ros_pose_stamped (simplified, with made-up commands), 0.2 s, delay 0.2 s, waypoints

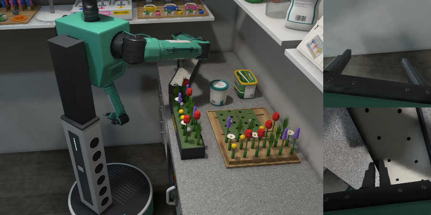R 683 -81 985, 13 3 -99, 10 -99 -2, 9. L 330 289 585, 24 86 -45, 59 -49 -64, 110. Base. Camera -896 -1174 1939, 65 52 -56, 61 -79 -2
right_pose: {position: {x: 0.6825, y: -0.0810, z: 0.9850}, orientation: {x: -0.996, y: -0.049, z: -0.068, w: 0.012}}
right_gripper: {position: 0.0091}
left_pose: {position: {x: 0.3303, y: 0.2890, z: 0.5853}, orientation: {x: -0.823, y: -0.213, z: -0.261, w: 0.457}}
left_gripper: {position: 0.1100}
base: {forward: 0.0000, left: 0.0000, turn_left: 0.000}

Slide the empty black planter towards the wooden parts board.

right_pose: {position: {x: 0.6908, y: -0.1128, z: 0.9851}, orientation: {x: -0.998, y: 0.007, z: -0.066, w: -0.001}}
right_gripper: {position: 0.0000}
left_pose: {position: {x: 0.3301, y: 0.2872, z: 0.5862}, orientation: {x: -0.824, y: -0.212, z: -0.262, w: 0.456}}
base: {forward: 0.0002, left: -0.0006, turn_left: -0.002}
